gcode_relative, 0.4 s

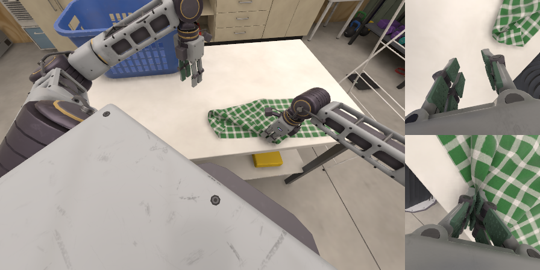R 527 43 24, 2 20 -98, 99 -11 -1, 2. L 458 390 193, -1 1 -100, 0 -100 -1, 44. Camera 81 45 592, 42 32 -85, 61 -79 0

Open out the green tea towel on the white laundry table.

T1 G91 G1 X-1.2 Y7.6 Z20.2 A0.6 B1.5 C-3.2 S1.1
T2 G91 G1 X0.2 Y-0.3 Z0.0 A0.0 B0.0 C0.0 S43.0
